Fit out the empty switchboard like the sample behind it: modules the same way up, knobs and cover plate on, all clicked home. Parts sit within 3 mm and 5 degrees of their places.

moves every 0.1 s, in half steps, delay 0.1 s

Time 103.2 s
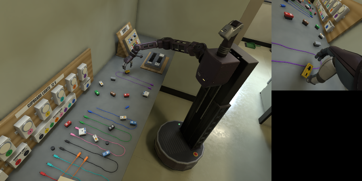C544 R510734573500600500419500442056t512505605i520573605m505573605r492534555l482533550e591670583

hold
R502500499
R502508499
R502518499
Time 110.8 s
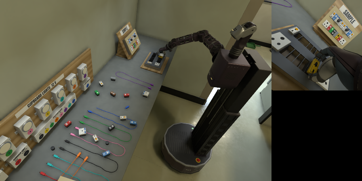C544 R594734632501600501406501535039t513512604i520564605m505564605r491536547l482535543e670657604

hold
hold
hold
R499498498
hold
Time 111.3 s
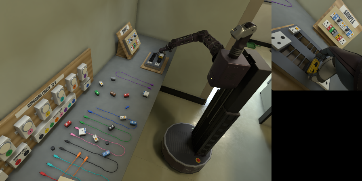C544 R594734632501600501406501535039t513512604i520564605m505564605r491536547l482535543e670657604

R497498497
hold
hold
hold
R499502498
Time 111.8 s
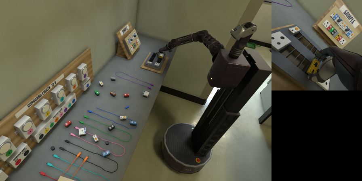C544 R593734632501600501406501535039t513511604i520564605m505564605r491536547l482535543e670657604

R499506498t500510499i499495499m500495499
Rt500503500i500499500m500499500
Rt500499500i500502500m500502500
R499500498t500498500i500504500m500504500
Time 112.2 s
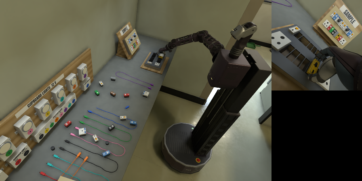C544 R593735632501600501406500535041t513509604i520563605m505563605r491536547l482535543e669657604

R500492498t500497500i500506500m500506500
R500478498
R501468496t500502500i500493500m500494500r500498509l501498507
R501476494t500502500i500488500m500489500
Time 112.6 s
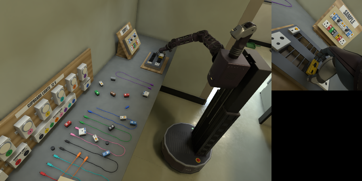C544 R593732632501600501406501535049t513506604i520569605m505569605r491536547l482535543e671656605

R501490494500500502500i500488500m500488500
Rt500502500i500495500m500495500
R503502497500500502500t500509500i499500500m500500499r500500499
R503502497500500502500t500505500i500496500m500496500r501500500
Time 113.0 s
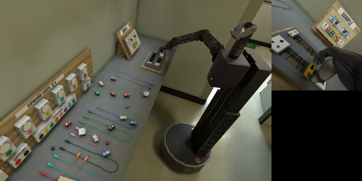C544 R593730631500600501406500535035t513509604i520556605m505557605r491534556l482533550e671655605

R503502497499500504500t500513500i500496500
R503502497t500512500m500497501
R503504497t500503500i499500500m500501500
R503512495t500503499i499498499m500499499r499500498l500500499
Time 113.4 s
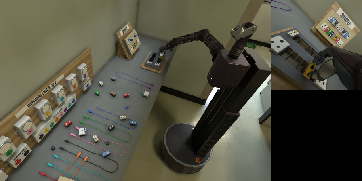C544 R594731631498600501406498535020t513523605i520554605m506556605r492534556l483533550e672655605

R501520494t500505498i499496498m500496498l500500498
R503524497r500500497
R505528495l500500498
R507528496r500500498l501500498
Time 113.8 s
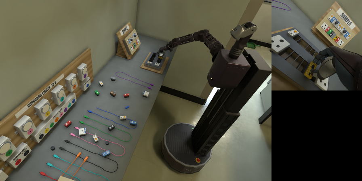C544 R593733632497600501406497535017t513526603i520556605m506558605r492534553l482533548e671656605

R508526494r500500498
R508530494r500500498l500500498
R508534494r500500498l500500498
R505532495t500499500r500500498
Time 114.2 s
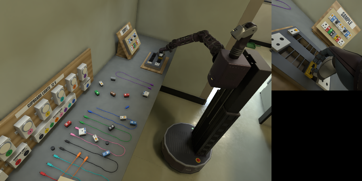C544 R593735632496600501407496535017t513528602i520557605m506559605r492533551l482533545e670657604

R506524493
R506506493r500501498l500501499
R506488493
R506484493l500501499
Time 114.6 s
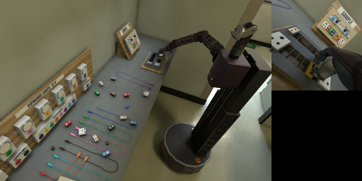C544 R593735632498600501406498535018t513527602i520557605m506559605r492534548l482534544e670657604

Rr499501499l500501499
Rt501503500m499496499
Rt500494503i501505502m500503502r500500501l500500501
Rt500496503m500504502r500499506l500498505
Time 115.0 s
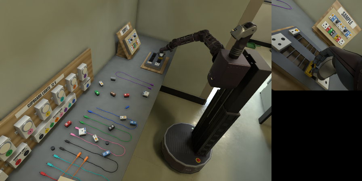C544 R594733631498600501406498535010t513528602i519551604m505552603r491535548l482535543e671656605

Rt499496502
Rl500499503
R501494496l500500501
R501480496r500500502l501500501
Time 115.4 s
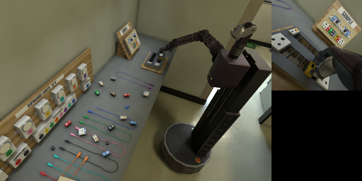C544 R594733631498600501406498535020t513523605i520556606m505556605r492534553l482533548e671656605

R498464491500500498500t500493500i500507500m500507500
R490450473t500482500i500518500m500518500l500500501
R480450444499500498500l500500501
R470470411499500498500l500500501
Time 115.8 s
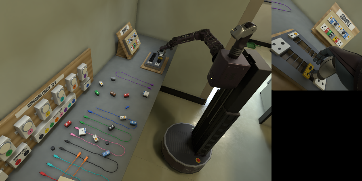C544 R593726628499600501406499535041t512513605i520567606m505567606r492534555l482533549e674652605

R461490386
R458502375
R458504375
R456504372
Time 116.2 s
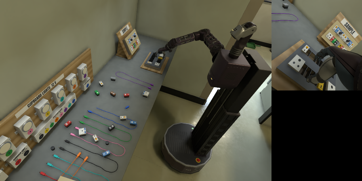C544 R584724602500600500406500535056t512505605i520574606m505574605r492534555l482533550e669656604

R456502372
R457504370
R456504372500502500500e424548476
R458504373
